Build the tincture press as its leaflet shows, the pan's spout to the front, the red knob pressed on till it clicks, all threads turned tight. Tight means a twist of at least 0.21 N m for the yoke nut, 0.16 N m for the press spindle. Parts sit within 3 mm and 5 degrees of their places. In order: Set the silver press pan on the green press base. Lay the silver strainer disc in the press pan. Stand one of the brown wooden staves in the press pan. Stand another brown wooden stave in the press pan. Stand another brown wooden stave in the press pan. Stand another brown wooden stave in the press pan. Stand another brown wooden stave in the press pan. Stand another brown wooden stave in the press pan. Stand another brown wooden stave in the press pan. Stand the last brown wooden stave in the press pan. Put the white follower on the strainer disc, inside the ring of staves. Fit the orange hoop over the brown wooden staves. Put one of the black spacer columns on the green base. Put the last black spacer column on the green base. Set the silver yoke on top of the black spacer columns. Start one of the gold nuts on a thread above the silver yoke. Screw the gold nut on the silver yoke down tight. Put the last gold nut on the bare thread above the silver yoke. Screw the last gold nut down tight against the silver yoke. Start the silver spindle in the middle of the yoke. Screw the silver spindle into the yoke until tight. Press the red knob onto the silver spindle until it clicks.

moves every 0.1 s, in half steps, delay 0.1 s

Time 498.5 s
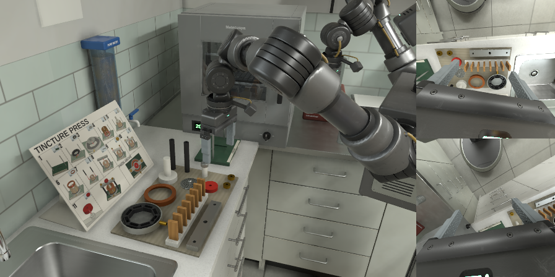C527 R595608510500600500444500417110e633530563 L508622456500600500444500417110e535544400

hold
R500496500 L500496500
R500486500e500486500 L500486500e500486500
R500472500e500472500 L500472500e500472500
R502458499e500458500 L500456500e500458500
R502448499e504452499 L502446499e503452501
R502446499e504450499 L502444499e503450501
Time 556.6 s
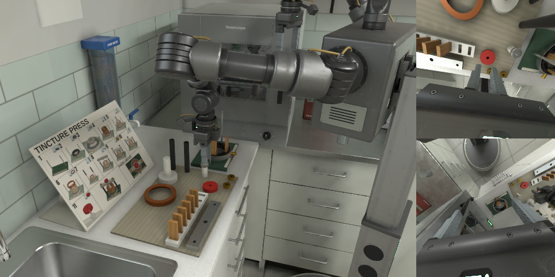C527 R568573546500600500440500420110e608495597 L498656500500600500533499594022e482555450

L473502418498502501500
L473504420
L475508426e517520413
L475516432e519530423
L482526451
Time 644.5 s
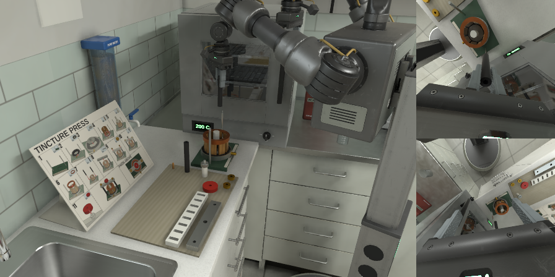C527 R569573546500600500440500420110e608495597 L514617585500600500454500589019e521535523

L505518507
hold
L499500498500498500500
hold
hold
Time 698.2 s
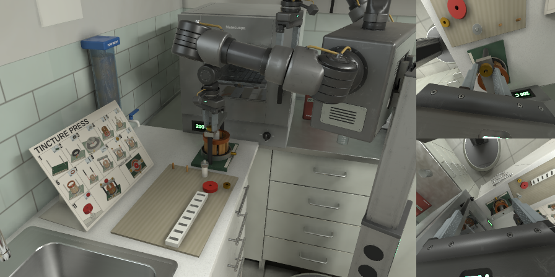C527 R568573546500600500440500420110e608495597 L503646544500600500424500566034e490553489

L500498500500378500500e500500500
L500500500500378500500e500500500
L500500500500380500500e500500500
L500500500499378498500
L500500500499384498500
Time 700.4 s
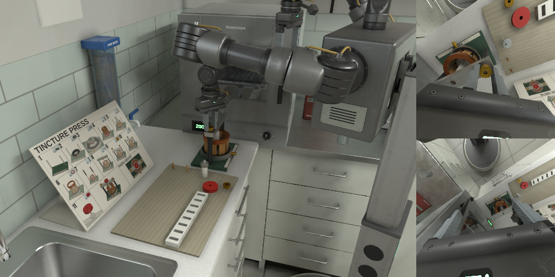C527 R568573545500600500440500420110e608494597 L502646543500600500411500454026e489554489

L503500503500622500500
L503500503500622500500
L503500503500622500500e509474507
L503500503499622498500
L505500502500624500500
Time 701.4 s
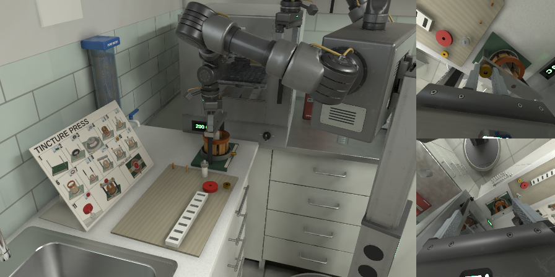C527 R568573545500600500440500420110e608495597 L502646544500600500502500600026e494543493

L504500501500624500500e501500502
L504500501500622500500e497506497
L504500501500624500500
L504500501499622498500e500502500
L504500501500622500500
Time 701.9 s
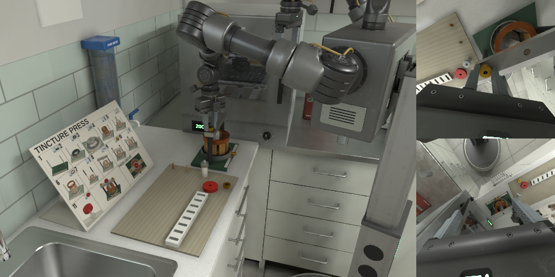C527 R568573546500600500440500420110e608495597 L502646544500600500588500548026e494542493

L504500501500622500500e500500500
L504500499500622500500e497504499
L504500499500622500500
L504500499500622500500e500500500
L502500499500624500500
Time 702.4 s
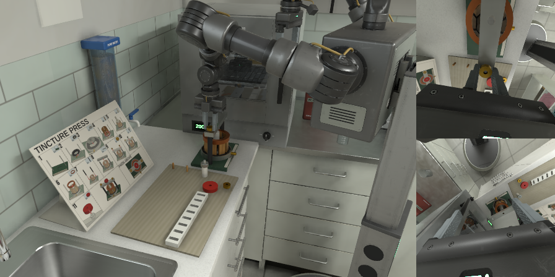C527 R568573546500600500440500420110e608494597 L502646544500600500586500449026e494542493

L502498499500622500500e497506497
L502498499500624500500
L502498499499622498500
L503498501500614500500
L503498501500576500500
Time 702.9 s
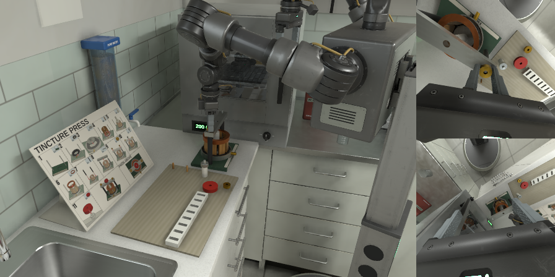C527 R568573546500600500440500420110e608494597 L502647544500600500499500400026e494541493

L503498501500526500510
L503498501500460500508
L503498501500410500500
L501500502500382500500
L500500500500376500500
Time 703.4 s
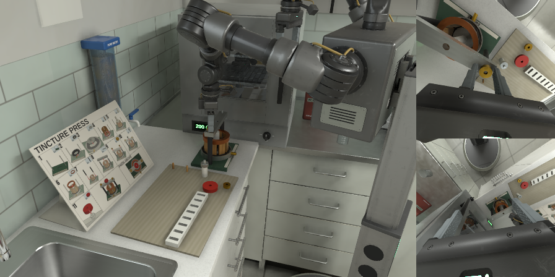C527 R568573546500600500440500420110e608495597 L503646544500600500514500401034e494541493

L499500498500376500500
L499500498500376500500
L500500500500378500500
L501500502500376500500e495518498
L501500502500378500500
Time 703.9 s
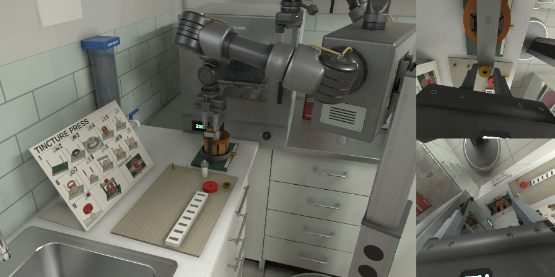C527 R568573546500600500440500420110e608495597 L503646544500600500593500464034e491548491

L500500500500378500500
L500500500500378500500
L502500499500378500500
L500500500500376500500e497510497
L500500500500376500500e500498500
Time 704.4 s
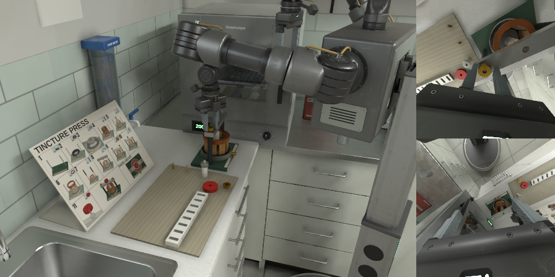C527 R568573546500600500440500420110e608495597 L503646544500600500578500562034e490553489

L500500500500376500500
L502500499500378500500e500502500
L502500499500378500500e500500500
L500498500500378500500
L500500500499376498500e504494505
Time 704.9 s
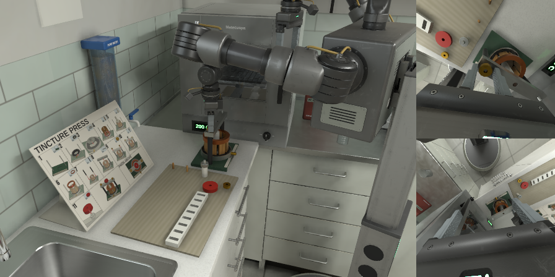C527 R568573546500600500440500420110e608495597 L503646544500600500486500599034e489553489

L500502500499376498500
L500498500500378500500e500500500
L502500499500384500500e500498500
L500500500500424500500
L500500500500468500500
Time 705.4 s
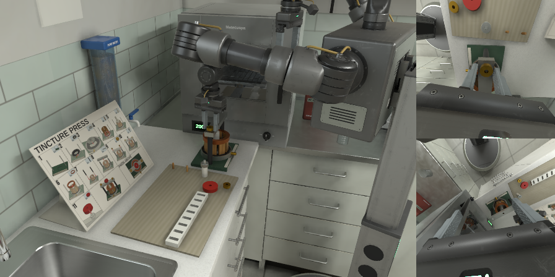C527 R568573546500600500440500420110e608494597 L503647544500600500408500540034e489553489

hold
L500500500500500500484
hold
hold
hold
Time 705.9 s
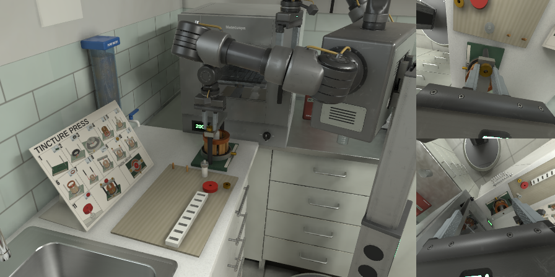C527 R568573546500600500440500420110e608495597 L502646544500600501406500534026e490553489

L504500499499508498500
L504500499499544498500
L504500499500584500500e506480506
L502500499498610501500
L502500499498616501500
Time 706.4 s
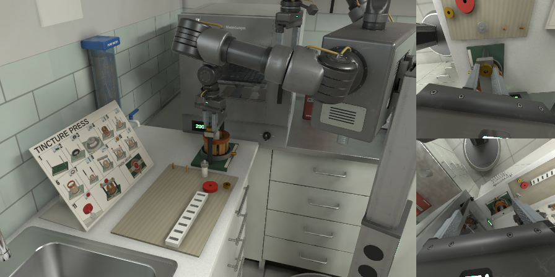C527 R568573546500600500440500420110e608495597 L502646544500600501424500565026e490551489

L502500499500618500500
L502500499500616500500e509476507
L502500499500616500500
L500500500500616500500
L501500502500616500500
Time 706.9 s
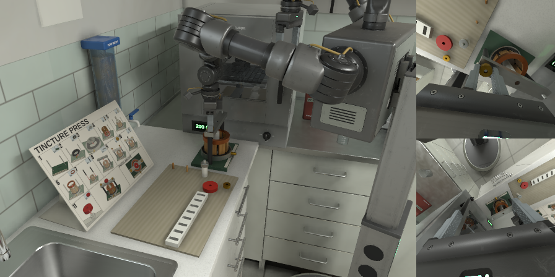C527 R568573545500600500440500420110e608495597 L503647544500600500514500599026e492546491

L501500502500616500500e513476512
L501500502500616500500e506488506
L501500502500616500500
L501500504500616500500e501502502
L501500504500616500500e500500500
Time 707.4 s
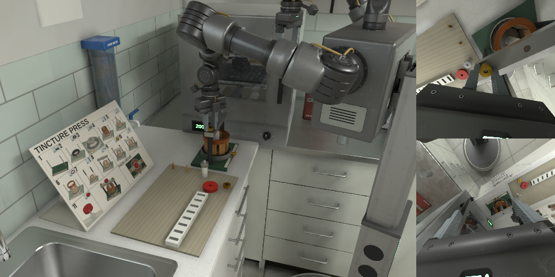C527 R568573545500600500440500420110e608495597 L502647543500600500590500544026e494542493

L503500503500618500500
L503500503500612500500e497504499
L503500501500574500500
hold
L504500499500508500500
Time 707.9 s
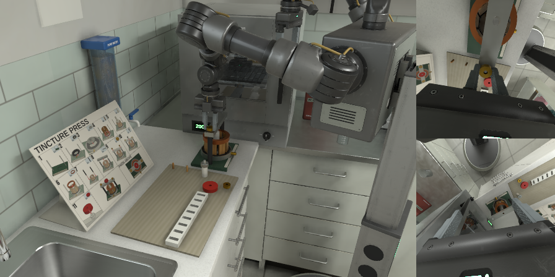C527 R568573546500600500440500420110e608494597 L502647544500600500594500466025e494543493

L502500499500502500491
hold
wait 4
L502500499500536500500
L502500499500566500500
L502500499500558500500
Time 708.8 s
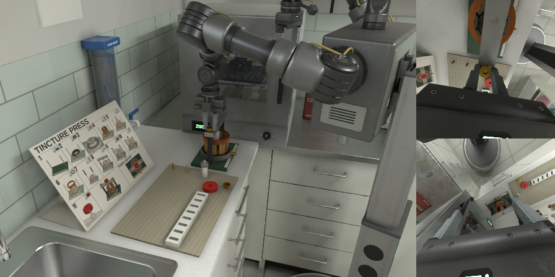C527 R568573546500600500440500420110e608494597 L502647544499600500589500453025e494542493

L503500501499530498500
hold
L502498499
hold
L502498499500502500514
hold
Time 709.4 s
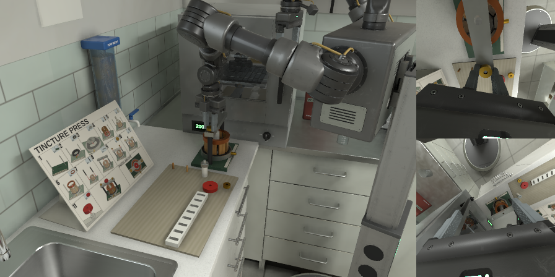C527 R568573546500600500440500420110e608494597 L502647544500600500579500438026e495541494

hold
hold
hold
hold
L500488500
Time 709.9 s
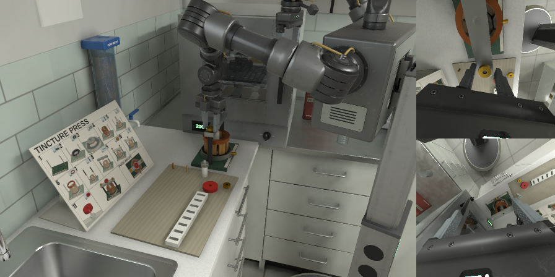C527 R568573546500600500440500420110e608494597 L503646544500600500578500437040e495541494

L499464498
L502450495500494500504
L505456490500488500500
L507472485500480500500
L506486481500476500500
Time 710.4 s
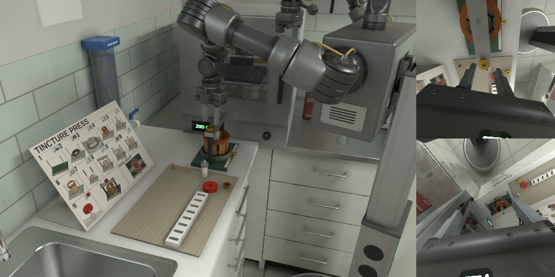C527 R568573546500600500440500420110e608494597 L503638542500600500581500442044e495536491

L507496478500472500500
L509502473500466500500
L512504468500460500500
L513506465500458500500
L513510465500458500500
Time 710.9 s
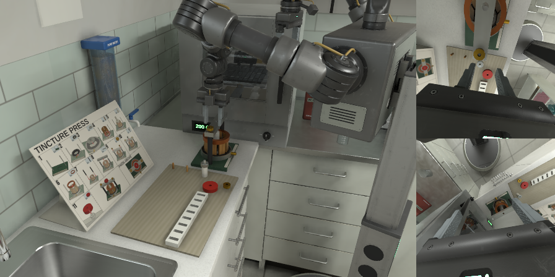C527 R568573546500600500440500420110e608494597 L505638536500600500594500467044e493536486

L512516468500460500500
L512524468499460498500
L512534468499460498500
L512540468500458500500e490524489
L511544466500458500500e490530491
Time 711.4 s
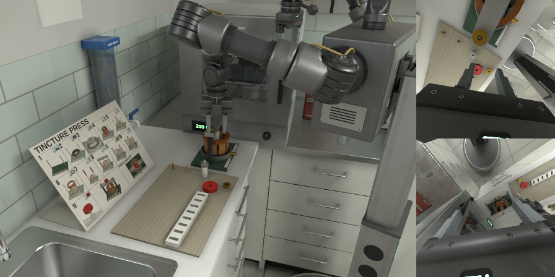C527 R568573546500600500440500420110e608494597 L508643528500600500600500501044e489540480

L513544465500458500500
L513546465500458500500
L513546465500458500500
L511546466500458500500
L512546468500456500500
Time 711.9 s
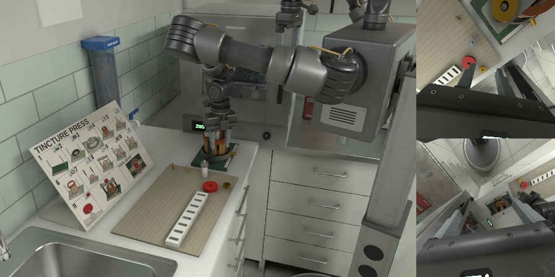C527 R568573546500600500440500420110e608495597 L511655520500600500593500537044e486549477

L514546467500458500500
L514546467500458500500
L513546465500458500500e489560474
L511546466500458500500e490564474
L513546465500458500500e491556476
